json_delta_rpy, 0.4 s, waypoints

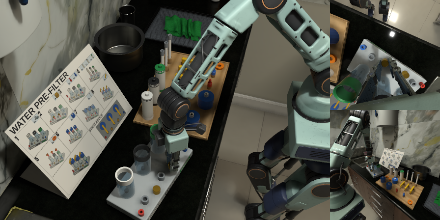R 460 228 71, 0 0 -100, -49 87 0, 24. Base. Camera 370 883 1082, 11 -65 -75, -98 -17 0

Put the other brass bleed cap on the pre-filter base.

{"arm": {"position": {"x": 0.1, "y": 0.1, "z": -9.2}, "rotation": {"roll": 0.0, "pitch": 0.0, "yaw": -0.1}, "grip": 0.00}}
